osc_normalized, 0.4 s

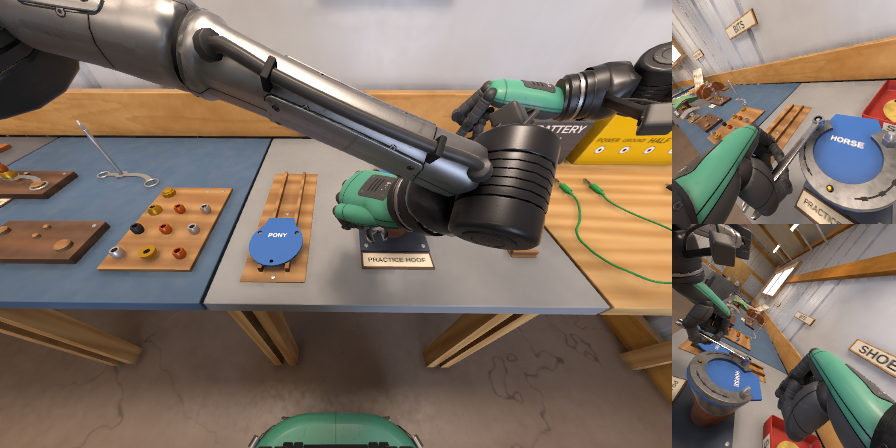R 555 -209 183, 18 52 -84, 28 79 55, 0, tips 21 44 80, 17 47 124, 6 44 74, -10 40 67, -22 39 60. L 437 -55 114, 32 -10 -94, -61 -78 -13, 0, tips 17 -41 106, 19 -50 108, 7 -45 63, -10 -43 57, -22 -42 51. Base. Head 0 34. Camera 183 0 373, 68 0 -73, 0 -100 0

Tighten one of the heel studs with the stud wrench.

[0.000, 0.000, 0.000, 0.000, 0.000, 0.000, 1.00, 0.000, 0.000, 0.000, 0.000, 0.000, 0.000, 0.000, 0.000, 0.000, 0.000, 0.000, 0.000, 0.000, 0.000, 0.000, -0.001, 0.029, -0.010, -0.069, 0.010, -0.072, 1.00, 0.000, 0.000, 0.000, 0.000, 0.000, 0.000, 0.000, 0.000, 0.000, 0.000, 0.000, 0.000, 0.000, 0.000, 0.000, 0.000, 0.000, 0.000, 0.000, 0.000]
